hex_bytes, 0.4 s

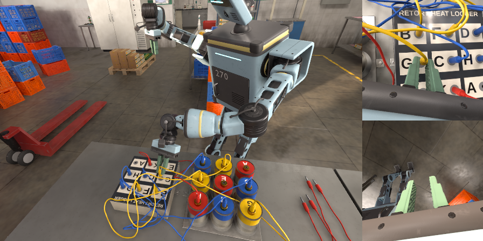R -168 272 1102, 0 100 0, -57 0 82, 26. L -110 596 480, -25 83 -50, -90 0 44, 12. Base. Camera 710, -3 58 81, 100 4 0

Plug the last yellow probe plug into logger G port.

800800800800800800C277BE80185E800800800FF1800800800
